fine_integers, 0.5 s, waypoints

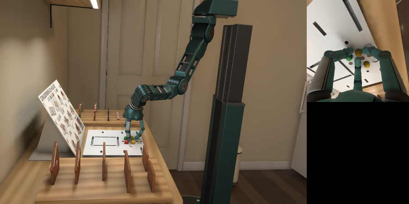R 455 256 36, 0 0 -100, -53 85 0, 25, tips 0 -21 153, 19 11 153, -17 10 152. Base. Camera 535 1540 513, -13 -97 -22, -99 12 7
45515,25646,3597,-8611,30160,44,2545,0,-2123,15288,1898,1096,15261,-1725,996,15245,0,0,0

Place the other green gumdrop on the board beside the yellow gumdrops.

45529,25599,4855,-8607,30157,45,3149,0,-2478,15290,2037,1187,15266,-2141,1226,15257,-1,0,0
